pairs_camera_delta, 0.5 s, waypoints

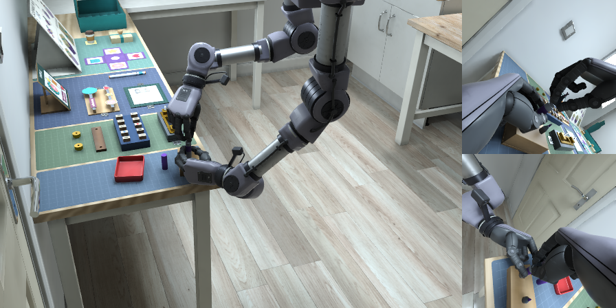R -118 -51 1465, -1 85 53, -45 47 -76, 4, tips 14 38 124, 21 56 126, 5 58 125, -11 40 63, -27 37 56. L -121 -11 1485, -34 -50 80, 94 -17 29, 10, tips 15 -34 124, 21 -59 125, 5 -59 125, -12 -43 55, -28 -40 51. Base. Camera 854, 1 -85 -53

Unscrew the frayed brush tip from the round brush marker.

R: position x=-2 y=-3 z=+2 rotation rx=+0.2 ry=-50.6 rz=-32.4 grip=-4 thumb thumb_x=+2 thumb_y=+14 thumb_z=-5 index index_x=-1 index_y=-9 index_z=-3 middle middle_x=+0 middle_y=-6 middle_z=-3 ring ring_x=+0 ring_y=+1 ring_z=-6 little little_x=+0 little_y=+1 little_z=-3 | L: position x=+0 y=+1 z=+0 rotation rx=+0.0 ry=+0.1 rz=-0.1 grip=-10 thumb thumb_x=+3 thumb_y=-28 thumb_z=-13 index index_x=-1 index_y=+15 index_z=-6 middle middle_x=+0 middle_y=+11 middle_z=-5 ring ring_x=+0 ring_y=+0 ring_z=+0 little little_x=+0 little_y=+0 little_z=+0 | base forward=+0 left=+0 turn_left=+0.0
